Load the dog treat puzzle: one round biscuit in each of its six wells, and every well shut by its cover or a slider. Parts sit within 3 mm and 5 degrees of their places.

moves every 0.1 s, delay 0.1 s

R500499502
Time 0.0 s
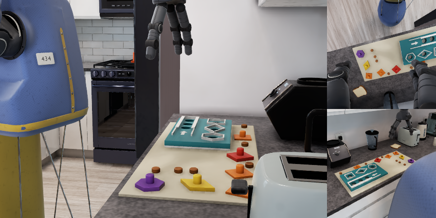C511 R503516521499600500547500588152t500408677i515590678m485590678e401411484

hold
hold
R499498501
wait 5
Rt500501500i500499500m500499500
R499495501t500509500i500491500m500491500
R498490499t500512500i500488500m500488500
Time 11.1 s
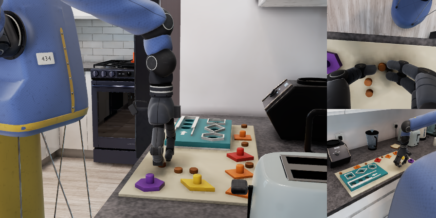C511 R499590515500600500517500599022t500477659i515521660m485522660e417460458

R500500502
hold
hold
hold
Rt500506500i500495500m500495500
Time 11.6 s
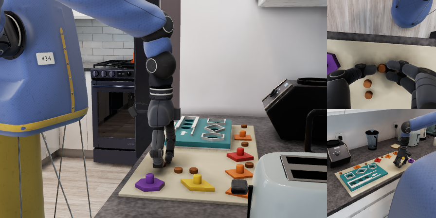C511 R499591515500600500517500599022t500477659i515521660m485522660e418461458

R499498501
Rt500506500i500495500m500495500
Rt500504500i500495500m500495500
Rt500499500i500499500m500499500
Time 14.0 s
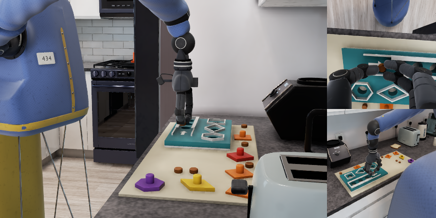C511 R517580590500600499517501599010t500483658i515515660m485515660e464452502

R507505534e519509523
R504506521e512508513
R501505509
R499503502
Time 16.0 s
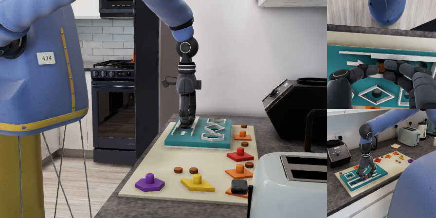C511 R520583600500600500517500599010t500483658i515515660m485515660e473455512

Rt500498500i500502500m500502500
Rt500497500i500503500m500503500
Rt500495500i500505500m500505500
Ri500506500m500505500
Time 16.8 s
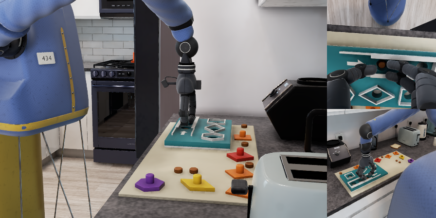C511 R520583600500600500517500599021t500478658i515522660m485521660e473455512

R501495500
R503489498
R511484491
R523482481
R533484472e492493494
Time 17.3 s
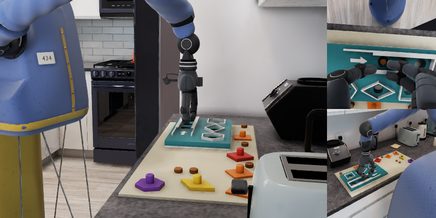C511 R522580598500600500517500599022t500477658i515522660m485521660e471453511

R538488468e495495496
R540492467e498500497
R540496467e501503499
R540499467e504507501
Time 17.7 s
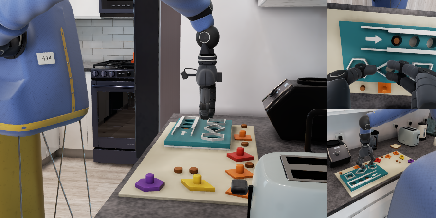C511 R538575585499600500517500599022t500477658i515522660m485521660e469451509

R539501467e506508503
R538505468e508510505
R536509470e510512506
R529512476e510513506
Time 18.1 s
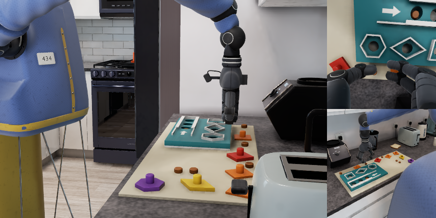C511 R555576571499600501517500599022t500477658i515522660m485521660e471453510

R519514484
R509513493
R502508499
R499503501
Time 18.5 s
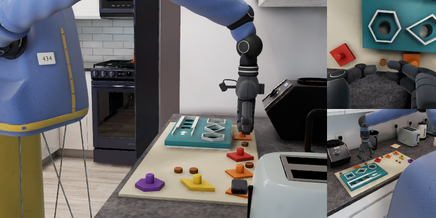C511 R564582563499600501517500599022t500477658i515522660m485521660e474458511

hold
hold
R500499502
hold
hold
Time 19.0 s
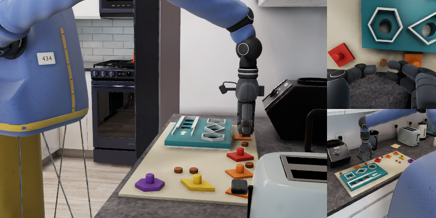C511 R564583563500600500517500599022t500477658i515522660m485521660e474459511

hold
R499505503
R499512505
R499516504
R499516503
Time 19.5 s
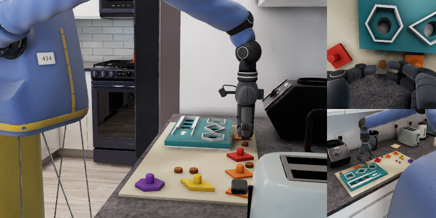C511 R564586564500600500517500599022t500477658i515522660m485521660e475460511

R499511502
R500504501
hold
R499499501
hold
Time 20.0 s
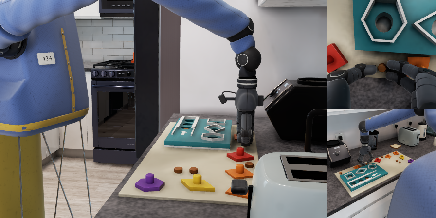C511 R564590564500600500517500599022t500477658i515522660m485521660e476464511

hold
Rt500504500i500496500m500496500
Rt500505500i500495500m500495500
Rt500505500i500495500m500495500
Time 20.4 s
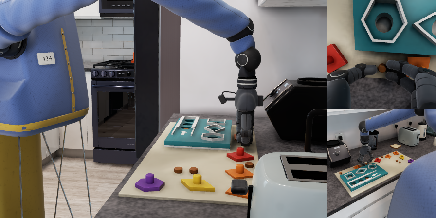C511 R564591564500600500517500599019t500479658i515520660m485520660e476464511

Rt500504500i500495500m500495500
Ri500496500m500496500
Rt500503500
Rt500499499i500499499m500499499
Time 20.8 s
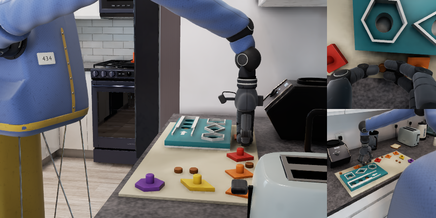C511 R564590564500600500517500599010t500483659i515515661m485515661e476464511

Rt500501498i500498498m500498498
R500498502t500503497i500496497m500496497
R499493502i500497498m500497498
R498485504t500505498i500496499m500496499
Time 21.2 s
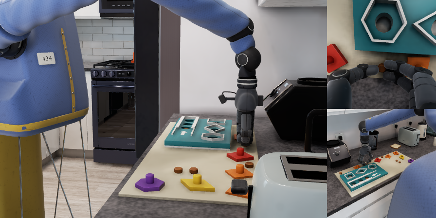C511 R564590564500600500517500599010t500482658i515515660m485515660e476464511

R493476512e497486505
R487469521
R481471530i500496498m500496498
R477479536500501501500
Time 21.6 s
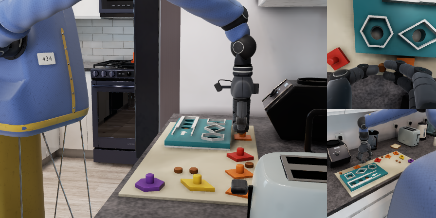C511 R560580569501600500517500599010t500483658i515515661m485515661e474458512

R474489541e503494509
R474497541e504496510
R476504538
R478510533
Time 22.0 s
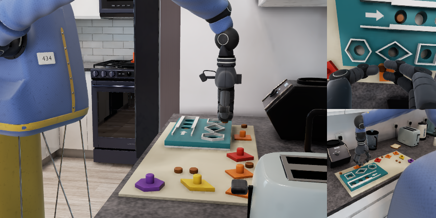C511 R548577587500600500518500598010t500483658i515515660m485515661e474453516

R485513524
R492514514
R496511506
R498506502
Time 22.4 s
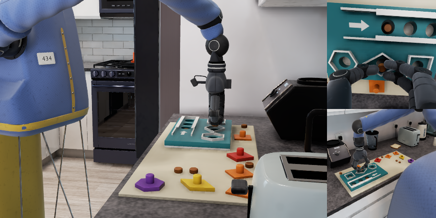C511 R544582594500600500518500598010t500483658i515515660m485515661e476456518

R499502501
hold
hold
R500499501
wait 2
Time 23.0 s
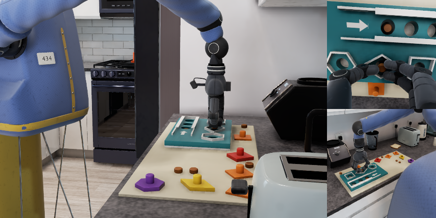C511 R544584594499600500518500598010t500483658i515515660m485515661e477458517

R500499501
R500499500500499500500
hold
R500499501
hold
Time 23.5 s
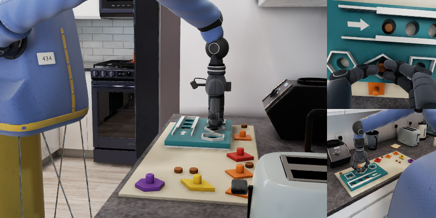C511 R544584593499600500517500599010t500483658i515515660m485515661e477458517

hold
Rt500503498i500497498m500497498
Rt500501499i500499499m500499499
Rt500499500i500501500m500501500
Rt500498500i500503500m500503500
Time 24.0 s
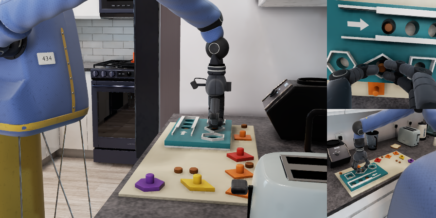C511 R544584594499600500517500599010t500482658i515515660m485515660e477458517

Rt500496500i500504500m500504500
Rt500495500i500506500m500507500
Rm500505500
hold
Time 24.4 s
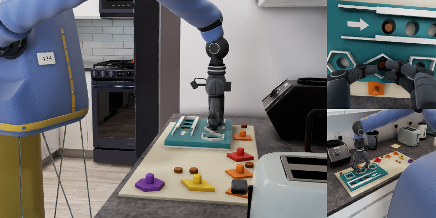C511 R544584594499600500517500599019t500478658i515519660m485520660e477458517

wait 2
R499498501
R498493497
R497487490
R493484475e485489482
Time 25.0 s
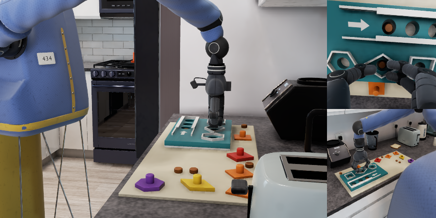C511 R544583593499600500517500599022t500477658i515521660m485522660e476457517

R489484462e478488472
R486486453e474491466
R486489450e473494465
R486492449e472496466
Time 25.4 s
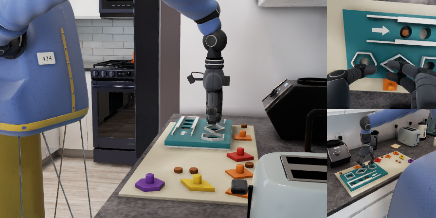C511 R539576575500600500517500599022t500477658i515521660m485522660e464451502

R486495449e472498467
R486496450e472499468
R486496450e472499470
R486498449e472501471
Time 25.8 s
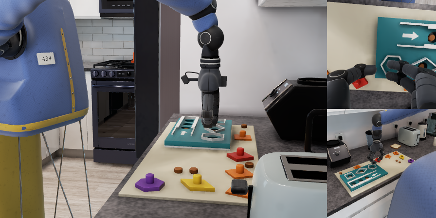C511 R534575556500600501517499599022t500477658i515521660m485522660e455450491

R486499449e472502473
R486500449e472503474
R486501449e472504475
R485503449e472505476
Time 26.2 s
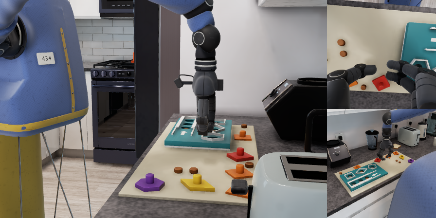C511 R528575531500600501517499599022t500477658i515521660m485522660e438451476

R486504450e473506478
R486506452e476507480
R488508457e480508483
R491511468
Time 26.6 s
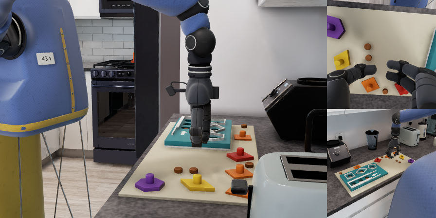C511 R522577509500600501517499599022t500477658i515521660m485522660e427453467

R494512481
R497509492
R499504499
R500501502
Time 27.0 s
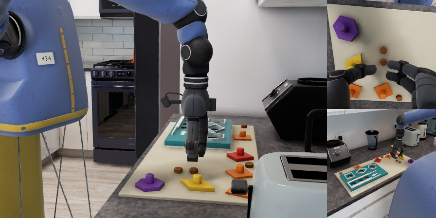C511 R520582501499600501517499599022t500477658i515521660m485522660e425456465

hold
R499499501
hold
hold
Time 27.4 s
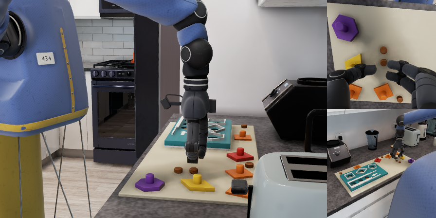C511 R520583501499600501517500599022t500477658i515521660m485522660e426456465

hold
R500501503
R499505504
R498510504499500499500
R498513505
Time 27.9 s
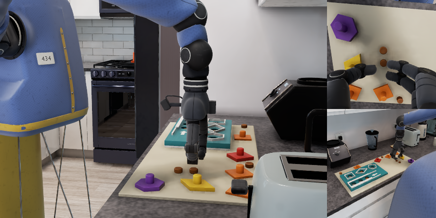C511 R520584502500600500517500599022t500477658i515521660m485522660e426456464

R499513504
R500509502
R500505501
R499502501
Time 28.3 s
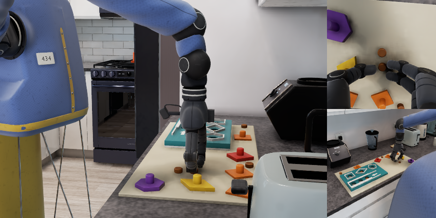C511 R520589503500600500517500599022t500477658i515521660m485522660e427460464

hold
hold
hold
Rt500506501i500495500m500495500
hold
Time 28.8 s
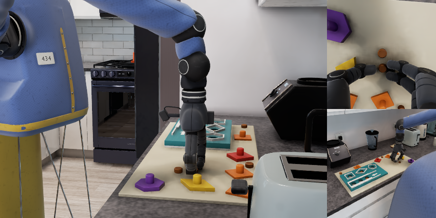C511 R520590503500600500517500599022t500477658i515521660m485522660e427460464

Rt500506500i500495500m500495500
Rt500504500i500495500m500494500
Rt500500499i500499500m500499500
Rt500500499i500499499m500499499
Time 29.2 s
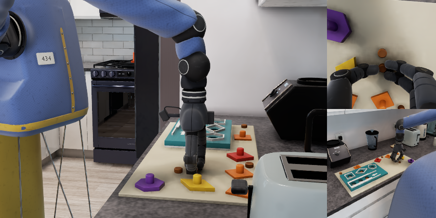C511 R520590503500600500517500599011t500483659i515516660m485516661e427460464

Rt500502498i500498498m500498498
Rt500503498i500497498m500497498
R500495503e502497503
R501488505t500504498i500496499m500496499
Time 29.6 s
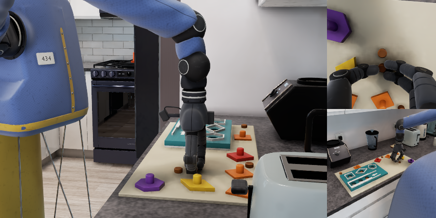C511 R520590503500600500517500599010t500483658i515515660m485516660e427460464

R504479514m500496498
R508473527
R511474539i500496498
R514480546e525490521
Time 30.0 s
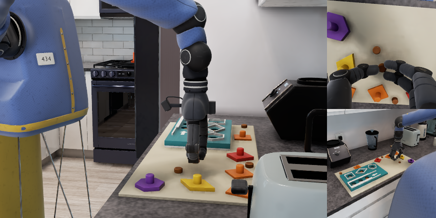C511 R521583508501600500517500599010t500483658i515515660m485515660e429456467

R515485550e529492524
R516489552e530496524
R515493552e530499524
R515496552e531501526
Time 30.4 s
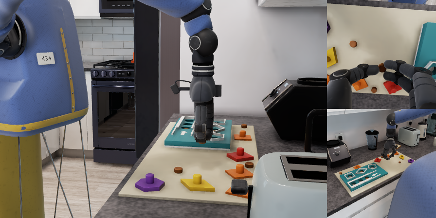C511 R528577531500600499517501599010t500483658i515515660m485515660e443451479

R516498552e531503527
R516501552e531504528
R515504550e531507527
R514508548e529510526
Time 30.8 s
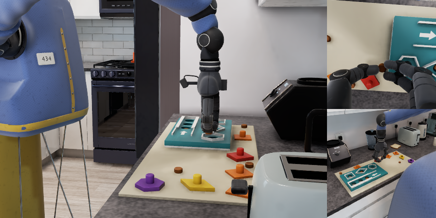C511 R534576550500600499517501599010t500483658i515515660m485515660e453451489

R511511539501500500500e525512522
R507514526
R504511513
R501508506
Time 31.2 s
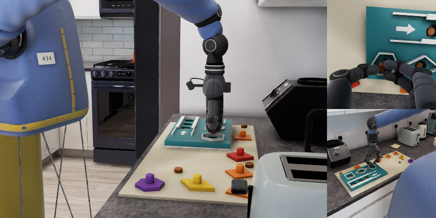C511 R539581566499600500517501599010t500483658i515515660m485515660e464454499

R499503502
R499501501
hold
hold
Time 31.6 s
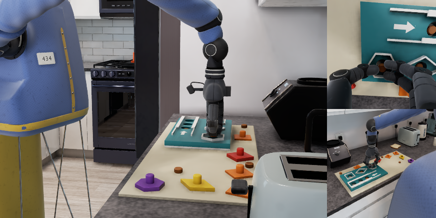C511 R540584567500600500517500599010t500483658i515515660m485515660e465456499

hold
hold
hold
R498499502
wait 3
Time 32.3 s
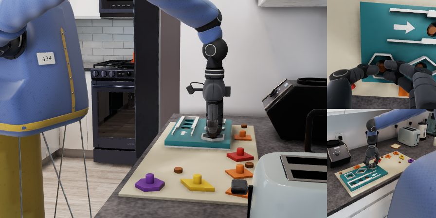C511 R539584567500600500517500599010t500483658i515515660m485515660e465456499

Rt500502499i500498499m500498499
Rt500501500i500499500m500499500
Rt500498500i500502500m500502500
Rt500497500i500503500m500503500
Rt500495500i500505500m500505500
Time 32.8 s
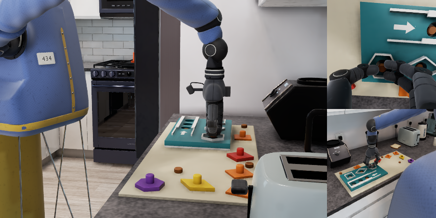C511 R539584567500600500517500599011t500482659i515516660m485516660e465456499

Rt500495500i500505500m500505500
Rt500497500i500504500
hold
hold
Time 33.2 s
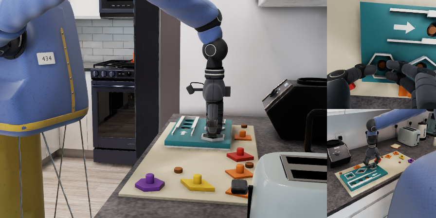C511 R539584567500600500517500599021t500477659i515521660m485521660e465456499

hold
R498495500
R496489496
R492484486
R486482472e478490480
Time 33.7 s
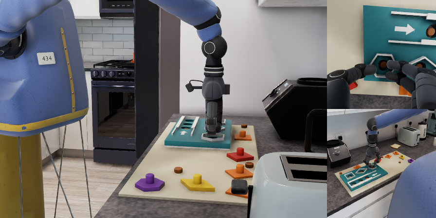C511 R538581565500600500517500599022t500477659i515521660m485521660e463455498

R481483461e470489473
R478486455e467492470
R477491454e467496470
R478494454e467499470
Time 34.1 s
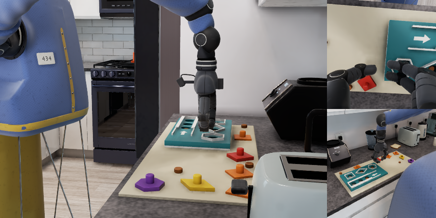C511 R530575548500600500517500599022t500477659i515521660m485521660e451451487

R477497454e467502471
R477498453e466502473
R477500453e466503474
R477502453e467505475
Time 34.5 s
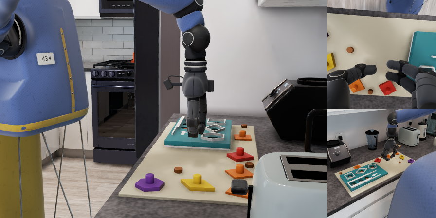C511 R521575528500600501517499599022t500477659i515521660m485521660e436450474

R478505455e469507477
R479508457e471509479
R483511465e478510483
R488513477
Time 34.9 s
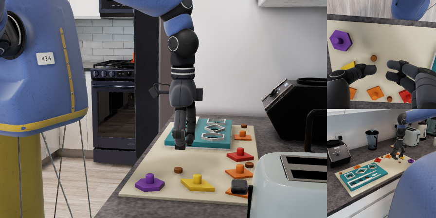C511 R512578508500600501517499599022t500477659i515521660m485521660e422452464

R494511489
R498507497
R499503501
hold
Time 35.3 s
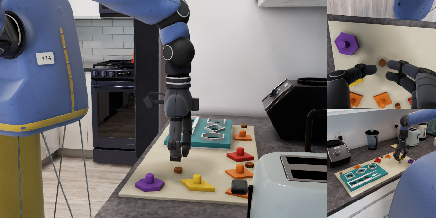C511 R510582503500600500517500599022t500477659i515521660m485521660e418455461

hold
hold
R500506502
R500512502
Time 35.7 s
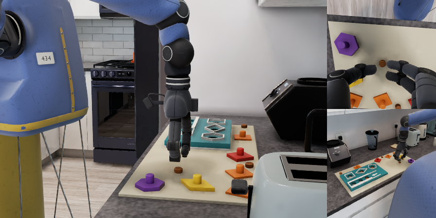C511 R510583503500600500517500599022t500477659i515521660m485521660e418455461

R499516502499500500500
R500515501
R499510502
R499504502
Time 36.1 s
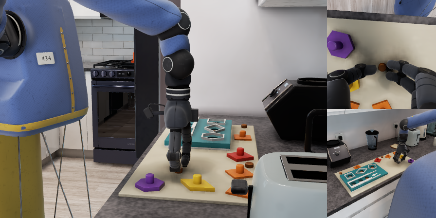C511 R510590504500600500517500599022t500477659i515521660m485521660e420459460

hold
hold
hold
Rt500507500i500495500m500495500
hold
